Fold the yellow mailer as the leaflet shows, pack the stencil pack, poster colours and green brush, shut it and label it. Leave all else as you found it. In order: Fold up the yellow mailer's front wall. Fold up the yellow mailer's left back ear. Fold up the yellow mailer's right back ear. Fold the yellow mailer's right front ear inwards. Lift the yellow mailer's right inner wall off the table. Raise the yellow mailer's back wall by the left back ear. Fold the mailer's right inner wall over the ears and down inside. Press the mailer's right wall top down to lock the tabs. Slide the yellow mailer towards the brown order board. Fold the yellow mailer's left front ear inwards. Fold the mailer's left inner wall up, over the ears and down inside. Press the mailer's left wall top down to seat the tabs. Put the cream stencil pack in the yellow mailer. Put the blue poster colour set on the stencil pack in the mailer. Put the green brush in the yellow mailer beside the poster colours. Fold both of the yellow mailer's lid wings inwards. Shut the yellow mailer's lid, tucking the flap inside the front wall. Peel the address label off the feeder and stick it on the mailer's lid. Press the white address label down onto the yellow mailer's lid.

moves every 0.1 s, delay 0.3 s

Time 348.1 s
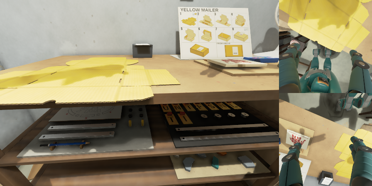C527 R556472323500600500412500453126t500425646i512574647m488574647e620440292 L467475308500600501588499548126t500575645i512426647m488426647e408430264 E472527

hold
R500497500 L500496500e501501502
R501491499e500499504 L500488500e501503504
R500483499500500501500e499498508 L500481499501500500500e502499504
R498480500e498495509 L501481500e503494502
R498485501e497495509 L500486500e503496502
R498495502499499499500e497500509 L499495500499500500500e502504503
Re497503507 L500501501e502506504
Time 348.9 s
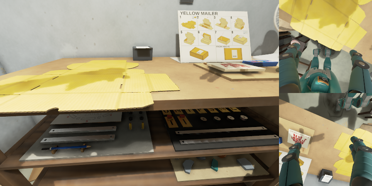C527 R556472321499600501412499453126t500425646i512574647m488574647e620444293 L468474308500600502588499548126t500575645i512426647m488426647e409435264 E472527

hold
hold
hold
hold
B500501495
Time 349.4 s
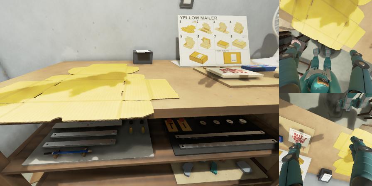C527 R556473322500600500412500453126t500425646i512574647m488574647e619447296 L468476307500600501588499548126t500575645i512426647m488426647e410440265 E472527

B501502482
B502503466
B502505452
B502507441
B503507435
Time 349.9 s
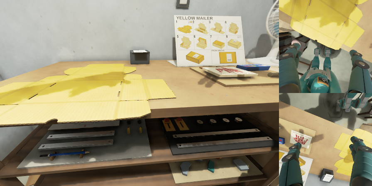C527 R556473322500600500412500453126t500425646i512574647m488574647e619447296 L468476307500600501588499548126t500575645i512426647m488426647e410440265 E472527

B504507432
B504507433
B503507439
B502506448
B501504460
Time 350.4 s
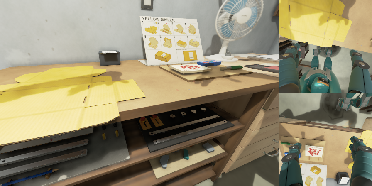C527 R556473322500600500412500453126t500425646i512574647m488574647e619448295 L468476307500600501588499548126t500575645i512426647m488426647e410440265 E472527

B501502476
B501501491
hold
hold
hold
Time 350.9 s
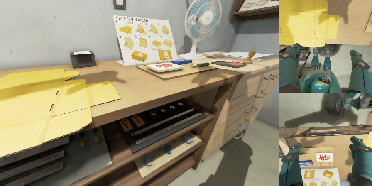C527 R556473322500600500412500453126t500425646i512574647m488574647e619448296 L468476307500600501588499548126t500575645i512426647m488426647e410440265 E472527

hold
hold
hold
hold
hold
hold
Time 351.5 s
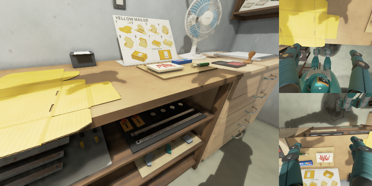C527 R556473322500600500412500453126t500425646i512574647m488574647e619447296 L468476307500600501588499548126t500575645i512426647m488426647e410440265 E472527

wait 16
L501500500
L503501499499502498500
L506502498499503496500e498501500
L509503497499504494500e497500499
L512503496498505492500e496500498
L515503495497506490500e496500498
L517502494497507487500e495500498
L520501493497508485500e494500497
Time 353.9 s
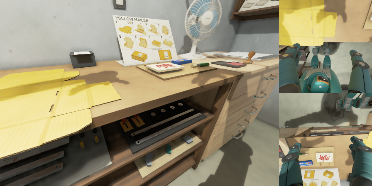C527 R556474322500600500412500453126t500425646i512574647m488574647e619448296 L472477306507600499590494543126t500575645i512426647m488426647e409440264 E472527

L522500493498508483500e493500497
L525497493498508481500e492500496
L526494493498507479500e492502496
L527490494499506477500e491501495
L526487496500504476500e490501494
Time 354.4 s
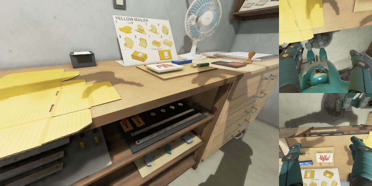C527 R556474322500600500412500453126t500425646i512574647m488574647e619448295 L483477303533594492591471531126t500575645i512426647m488426647e406440262 E472527

L526483499500502474500e490501494
L524480504501499473500e490502494
L521476510502496473500e489501493
L516474515503492473500e489501493
L510473522504488474500e488502492
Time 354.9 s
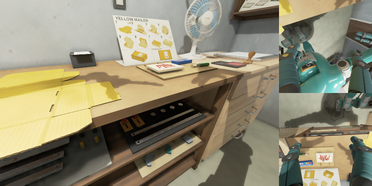C527 R556474322500600500412500453126t500425646i512574647m488574647e619448296 L499469300570570487571434524126t500575645i512426647m488426647e402441259 E472527

L503473530504484476500e488502492
L494476537504480478500e489501491
L484481544504476481500e488501490
L474489549503473484500e488502490
L464498551501469488500e488504490
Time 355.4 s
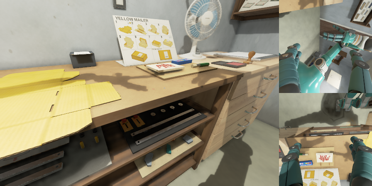C527 R556474322500600500412500453126t500425646i512574647m488574647e619447295 L505454313595530508526408528126t500575645i512426647m488426647e396441255 E472527

L454508551499467494500e488502489
Re500499499 L445519547496466498500e490501489
L444526540494467502500e492500491
L450528530493469507500e496497494
L459524521492472509500e501493498
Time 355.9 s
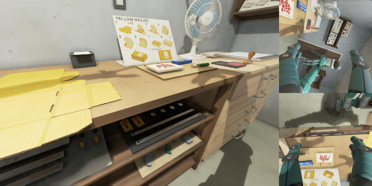C527 R556474321500600500412500453126t500425646i512574647m488574647e619447295 L485452341580509560489405529126t500575645i512426647m488426647e390442249 E472527

L464523513491475511500e503492500
L464524506490477513500e504492501
L460526500488477514500e503494501
Re500502501 L449529495484476512500e499497498
L438529489480477506500e494501493
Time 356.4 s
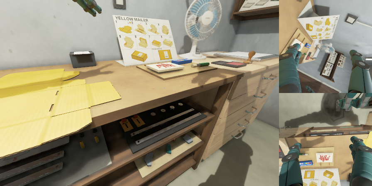C527 R556473322500600500412500453126t500425646i512574647m488574647e619447295 L459466355536529589486408536126t500575645i512426647m488426647e390439247 E472527

L434530484478479501500e488505487
L440526478478482498500e487507486
L449527473478486496500e488507486
L458524470479489495500e489505486
L466523467479491494500e490505486
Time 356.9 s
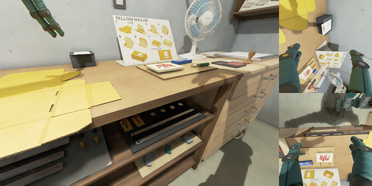C527 R556474322500600500412500453126t500425646i512574647m488574647e619447295 L427483349495562578478423560126t500575645i512426647m488426647e385441242 E472527

L474518466480493492500e491505487
L479516466481495491500e492506489
L485511468483498491500
L489509469484499491500
L492507471486500491500
